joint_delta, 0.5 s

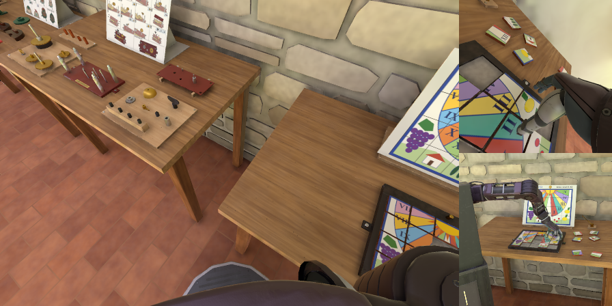R joints 82 132 -124 101 51 -63 122, -21 -610 893, 5 5 -100, -69 -72 -7, 75, tips 13 -5 105, 20 83 106, 6 82 105, -8 34 56, -18 33 50. Torso joints 724. Base. Camera 118 -17 1433, 56 -10 -83, -19 -98 0

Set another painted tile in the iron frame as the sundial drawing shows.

R398357595530523432604501t500500500i500500500m500501500r500500499l500500500 T499 B500500500
